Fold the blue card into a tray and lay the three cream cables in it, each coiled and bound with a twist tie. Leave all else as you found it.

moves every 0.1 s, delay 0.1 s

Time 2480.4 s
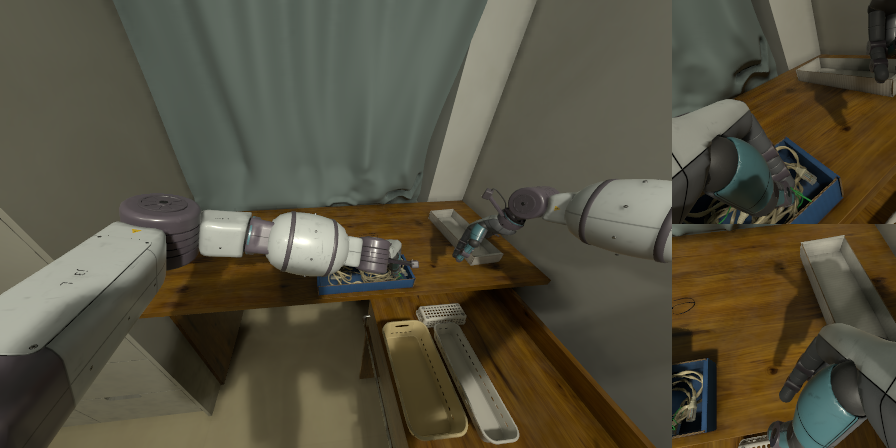C535 R602628387448581475532546583013t521534653i523581655m508554593e658539273 L551646385530595508474516405000t519451654i525438654m509444578e420563333 E500536

L501501498490470498500
L501500499490469498500
L500501499490469498500
L500501499491469498500
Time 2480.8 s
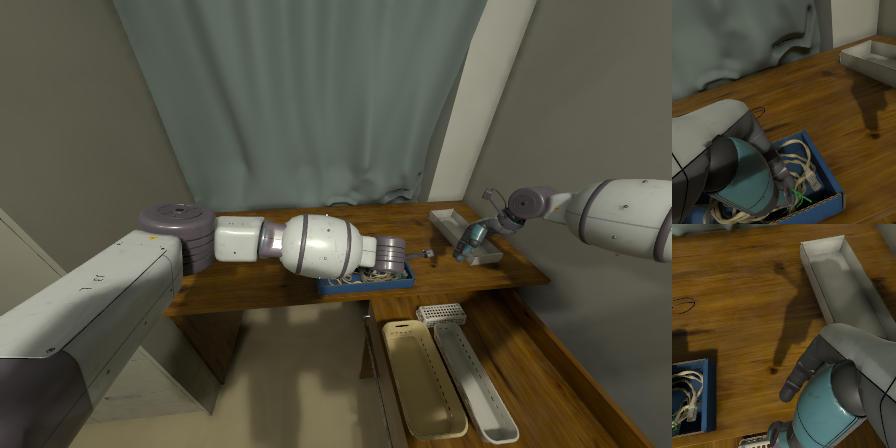C535 R602628387448581475532546583013t521534653i523581655m508554593e658539273 L551646385531595507507505400000t519451654i525438654m509444578e427568334 E500536

L501500499491470499500
L501500499490470499500
L501500499490469499500
L501500499490469499500
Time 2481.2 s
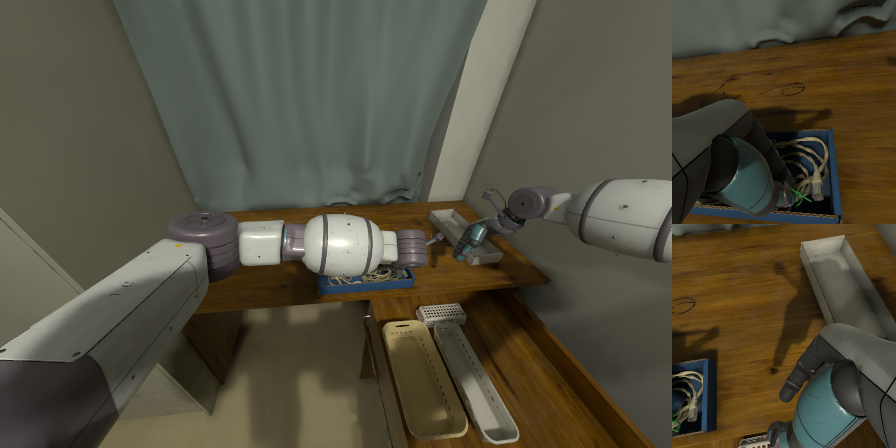C535 R602628387448581475532546583013t521534653i523581655m508554593e658539273 L551646385531595508553489416000t519451654i525438654m509444578e438573334 E500536

L501500499490469498500
L500500499490469498500
L500501499490470499500
L501500499490470499500e527502498
